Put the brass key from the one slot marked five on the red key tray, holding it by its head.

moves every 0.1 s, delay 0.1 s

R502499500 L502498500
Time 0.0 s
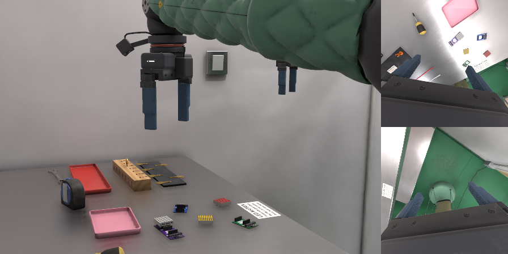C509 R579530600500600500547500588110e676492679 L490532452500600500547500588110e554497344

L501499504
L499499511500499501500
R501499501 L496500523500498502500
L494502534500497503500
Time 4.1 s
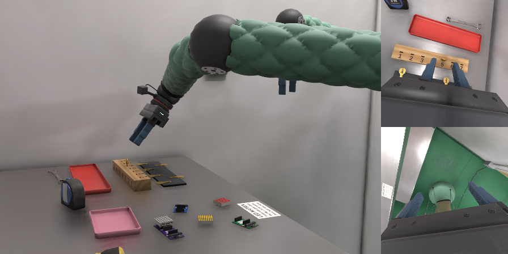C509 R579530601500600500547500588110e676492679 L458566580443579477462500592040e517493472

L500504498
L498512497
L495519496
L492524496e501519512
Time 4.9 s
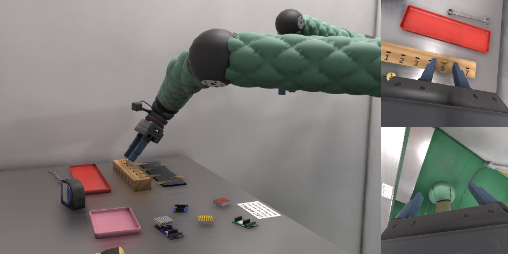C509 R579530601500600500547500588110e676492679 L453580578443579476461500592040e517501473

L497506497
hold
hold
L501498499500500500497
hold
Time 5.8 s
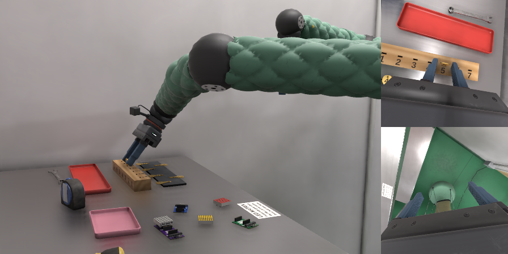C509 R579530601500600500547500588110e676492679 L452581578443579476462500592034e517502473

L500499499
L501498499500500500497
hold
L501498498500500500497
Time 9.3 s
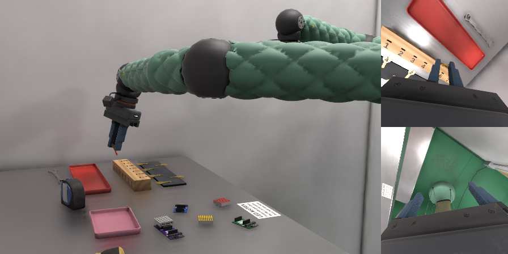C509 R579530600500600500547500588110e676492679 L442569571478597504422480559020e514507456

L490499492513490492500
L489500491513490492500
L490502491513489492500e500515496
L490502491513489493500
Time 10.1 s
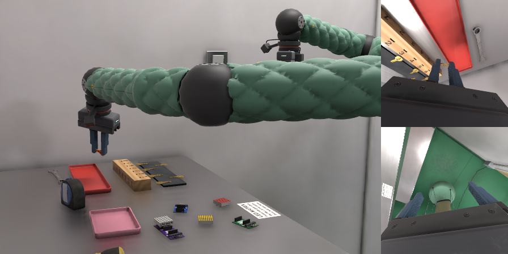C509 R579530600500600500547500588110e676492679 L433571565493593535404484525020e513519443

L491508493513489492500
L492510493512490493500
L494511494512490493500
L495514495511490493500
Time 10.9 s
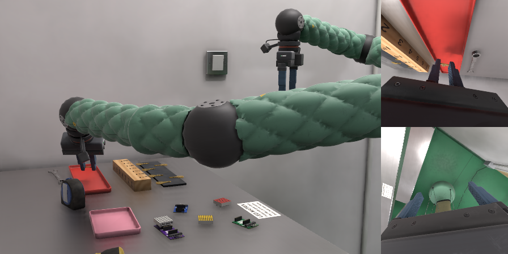C509 R579530600500600500547500588110e676492679 L427581561497579561400500496020e515533434

hold
hold
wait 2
L502498501
L503497502
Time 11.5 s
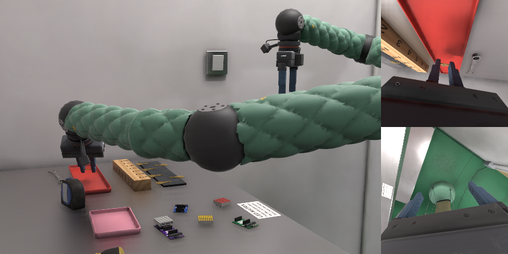C509 R579530600500600500547500588110e676492679 L427582561498579561400501495020e515534434

hold
hold
hold
L500505498
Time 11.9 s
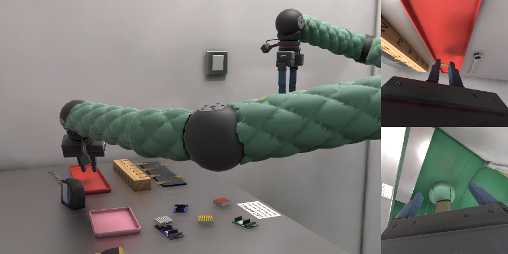C509 R579530600500600500547500588110e676492679 L428582562498579561400501495020e515534434

L500510498501500501500
L501510499
L501508499
L501507499
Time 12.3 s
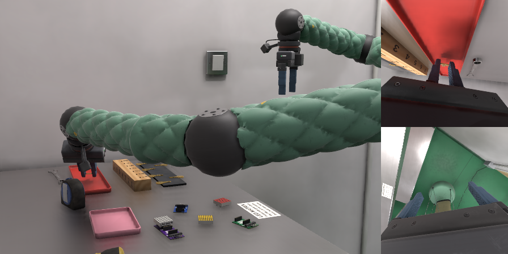C509 R579530600500600500547500588110e676492679 L427587562497578562400500496020e516536434

L501505499
L501502499
hold
hold
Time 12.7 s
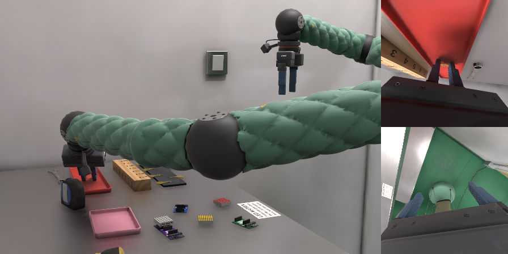C509 R579530600500600500547500588110e676492679 L427589562497578562400500495020e516537434

hold
L501497499500499500511
hold
L501498499500500500500
hold
L501495499
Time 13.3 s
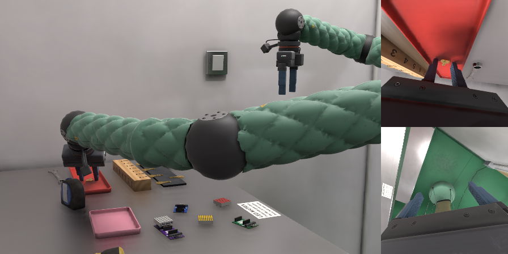C509 R579530600500600500547500588110e676492679 L427589562497578562400500495031e516537434

L501488499
L501478498
L501469496e497487507
L502463493e497484503
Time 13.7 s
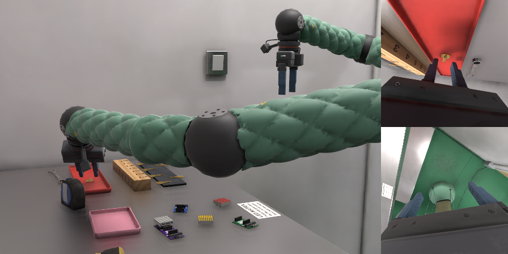C509 R579530600500600500547500588110e676492679 L427581561497578562400500495031e515533432

L501457491e497485503
L501458489e498485501
L502464491
L501472492
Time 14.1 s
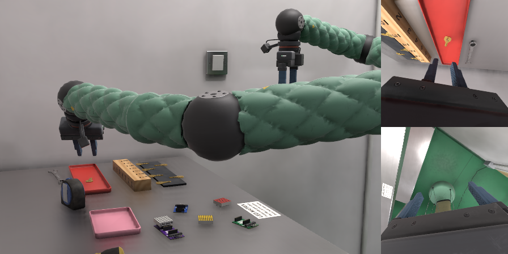C509 R579530600500600500547500588110e676492679 L428566557497578562400500495031e514525428

L501480494
L501487496
hold
hold
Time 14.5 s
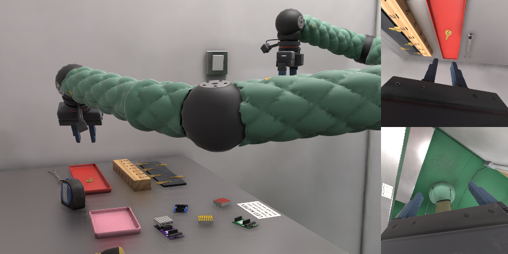C509 R579530600500600500547500588110e676492679 L427558555497578562400500495031e514523426

hold
hold
hold
hold
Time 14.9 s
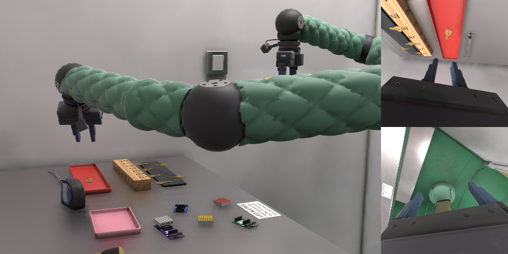C509 R579530600500600500547500588110e676492679 L427558555497578562400500495031e514523426

hold
hold
hold
hold
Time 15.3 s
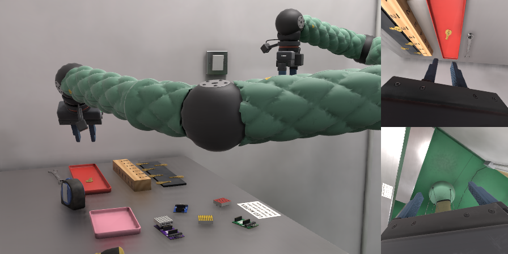C509 R579530600500600500547500588110e676492679 L427558555497578562400500495031e514523426

done
